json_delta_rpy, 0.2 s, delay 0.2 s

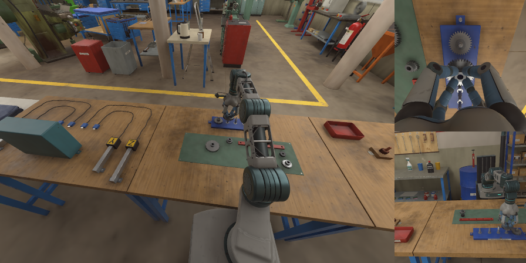R 746 9 91, 0 0 -100, 67 -74 -1, 19, tips 0 -19 156, 19 0 157, 0 19 157, -19 0 157. Base. Camera 20 169 696, 67 5 -74, 7 -100 0

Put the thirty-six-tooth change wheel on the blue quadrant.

{"arm": {"position": {"x": -0.3, "y": -0.3, "z": -8.3}, "rotation": {"roll": -0.2, "pitch": 0.1, "yaw": 1.7}, "grip": 0.02}}
